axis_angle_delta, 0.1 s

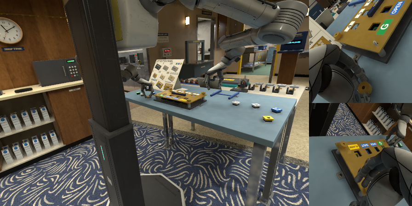R 488 -192 959, 1 0 -100, -55 84 0, 36, tips 14 25 134, 26 77 135, 7 77 135, -11 44 71. L 328 261 875, 0 0 -100, -87 50 0, 16, tips 16 -34 134, 26 -68 136, 7 -64 135, -11 -43 69. Base. Camera -352 -622 1196, 61 72 -33, 74 -66 -9

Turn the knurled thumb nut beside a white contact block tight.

right position: 0.5 3.0 -0.3; rotation: -0.02 0.01 1.00 24.5; gripper: 3.6; thumb: 0.0 0.0 0.0; index: 0.0 0.0 0.1; middle: 0.0 0.0 0.0; ring: 0.0 0.0 0.0
left position: 0.8 -0.3 4.3; rotation: -0.03 -0.14 0.99 3.0; gripper: 0.1; thumb: 0.1 -1.6 -0.4; index: -0.2 1.0 -0.3; middle: 0.0 0.4 -0.2; ring: 0.0 0.0 -0.3
base: 0.0 0.0 0.0
